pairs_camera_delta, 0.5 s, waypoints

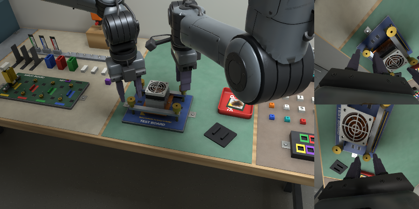R 78 -68 842, 6 74 67, -20 -65 73, 37. L -77 -30 813, 6 74 67, 95 -26 20, 38. Base. Camera 608, -6 -74 -67

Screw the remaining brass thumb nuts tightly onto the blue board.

R: position x=+1 y=+14 z=+13 rotation rx=+0.1 ry=-0.5 rz=-0.4 | L: position x=+1 y=+15 z=+13 rotation rx=+0.0 ry=-0.8 rz=-0.6
